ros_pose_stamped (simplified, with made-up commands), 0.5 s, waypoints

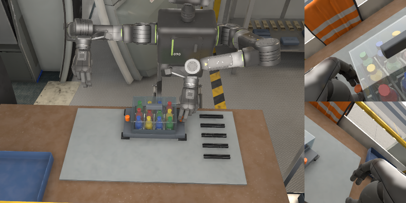R 400 -429 212, 5 1 -100, 100 0 5, 34, tips 14 22 124, 24 72 126, 6 72 126, -10 41 66, -22 39 59. L 470 -30 80, 5 -13 -99, -100 0 -5, 18, tips 16 -29 125, 24 -62 125, 6 -63 126, -10 -43 56, -22 -42 51. Base. Camera 1336 -132 1087, -69 -2 -73, -3 100 0
right_pose: {position: {x: 0.4002, y: -0.4294, z: 0.2124}, orientation: {x: 0.708, y: 0.706, z: 0.020, w: 0.015}}
right_gripper: {position: 0.0341}
right_thumb: {thumb_x: 0.0144, thumb_y: 0.0225, thumb_z: 0.1243}
right_index: {index_x: 0.0241, index_y: 0.0715, index_z: 0.1258}
right_middle: {middle_x: 0.0062, middle_y: 0.0716, middle_z: 0.1256}
right_ring: {ring_x: -0.0096, ring_y: 0.0408, ring_z: 0.0655}
right_little: {little_x: -0.0216, little_y: 0.0395, little_z: 0.0591}
left_pose: {position: {x: 0.4696, y: -0.0300, z: 0.0800}, orientation: {x: 0.704, y: -0.707, z: 0.063, w: 0.027}}
left_gripper: {position: 0.0181}
left_thumb: {thumb_x: 0.0155, thumb_y: -0.0293, thumb_z: 0.1248}
left_index: {index_x: 0.0237, index_y: -0.0617, index_z: 0.1251}
left_middle: {middle_x: 0.0064, middle_y: -0.0631, middle_z: 0.1257}
left_ring: {ring_x: -0.0104, ring_y: -0.0427, ring_z: 0.0559}
left_little: {little_x: -0.0221, little_y: -0.0421, little_z: 0.0511}
base: {forward: 0.0000, left: 0.0000, turn_left: 0.000}

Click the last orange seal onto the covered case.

right_pose: {position: {x: 0.4000, y: -0.4293, z: 0.2125}, orientation: {x: 0.708, y: 0.706, z: 0.020, w: 0.014}}
right_gripper: {position: 0.0345}
right_thumb: {thumb_x: 0.0146, thumb_y: 0.0225, thumb_z: 0.1243}
right_index: {index_x: 0.0240, index_y: 0.0716, index_z: 0.1258}
right_middle: {middle_x: 0.0062, middle_y: 0.0717, middle_z: 0.1255}
right_ring: {ring_x: -0.0096, ring_y: 0.0408, ring_z: 0.0649}
right_little: {little_x: -0.0213, little_y: 0.0395, little_z: 0.0583}
left_pose: {position: {x: 0.4699, y: -0.0289, z: 0.0854}, orientation: {x: 0.704, y: -0.707, z: 0.062, w: 0.024}}
left_gripper: {position: 0.0253}
left_thumb: {thumb_x: 0.0155, thumb_y: -0.0266, thumb_z: 0.1246}
left_index: {index_x: 0.0236, index_y: -0.0663, index_z: 0.1251}
left_middle: {middle_x: 0.0063, middle_y: -0.0675, middle_z: 0.1248}
left_ring: {ring_x: -0.0098, ring_y: -0.0390, ring_z: 0.0632}
left_little: {little_x: -0.0213, little_y: -0.0395, little_z: 0.0582}
base: {forward: 0.0001, left: 0.0001, turn_left: 0.000}
